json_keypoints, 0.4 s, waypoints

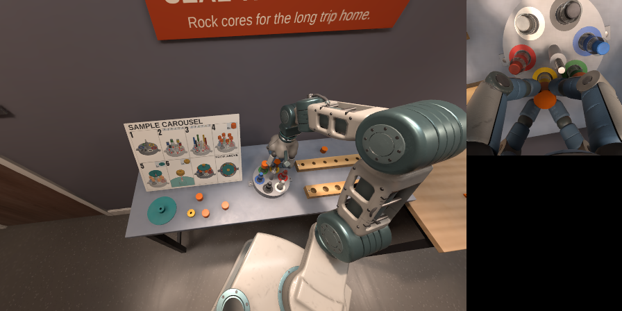R 442 243 93, 0 0 -100, 37 93 0, 22, tips 0 -19 156, 21 0 157, 0 22 157, -20 0 157. Base. Head 31 55. Camera 2 200 714, 49 29 -82, 51 -86 0
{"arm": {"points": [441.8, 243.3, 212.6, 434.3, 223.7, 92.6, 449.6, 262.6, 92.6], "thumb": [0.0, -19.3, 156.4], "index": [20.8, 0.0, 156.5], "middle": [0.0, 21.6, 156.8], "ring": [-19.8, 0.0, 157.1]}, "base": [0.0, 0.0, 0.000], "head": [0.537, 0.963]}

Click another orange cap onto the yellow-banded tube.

{"arm": {"points": [441.1, 243.1, 210.0, 433.4, 223.0, 90.0, 449.1, 262.8, 89.9], "thumb": [0.0, -21.4, 156.4], "index": [23.0, 0.0, 156.6], "middle": [0.0, 23.8, 156.9], "ring": [-22.0, 0.0, 157.1]}}
